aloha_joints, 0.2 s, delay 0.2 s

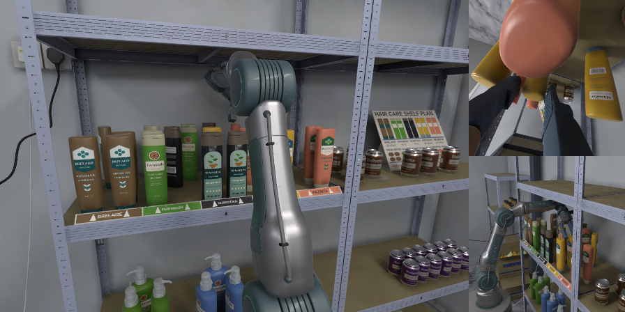R joints 1 15 74 -46 90 88, 552 -189 1226, 0 -72 -69, 100 1 -1, 46. Torso joints 43. Base. Camera -299 192 1333, 93 -28 -22, -29 -96 1
[0.018, 0.262, 1.286, -0.810, 1.567, 1.532, 0.51, 0.043, 0.000, 0.000, 0.000]

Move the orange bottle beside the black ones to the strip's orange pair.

[-0.057, 0.293, 1.216, -0.948, 1.675, 1.567, 0.51, 0.043, 0.000, 0.000, 0.000]
